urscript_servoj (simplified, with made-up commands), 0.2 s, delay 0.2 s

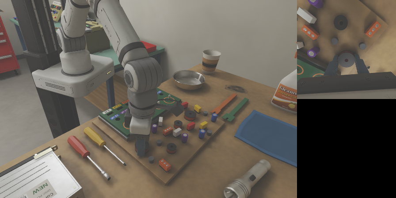R joints 34 45 78 0 56 -51, 589 -361 27, 0 0 -100, 28 -96 0, 41. Torso joints 500. Camera 743 -713 443, -30 77 -55, 92 38 2
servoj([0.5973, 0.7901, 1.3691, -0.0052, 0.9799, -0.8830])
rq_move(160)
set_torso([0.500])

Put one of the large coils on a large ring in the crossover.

servoj([0.5977, 0.7719, 1.3710, -0.0053, 0.9952, -0.8832])
rq_move(183)
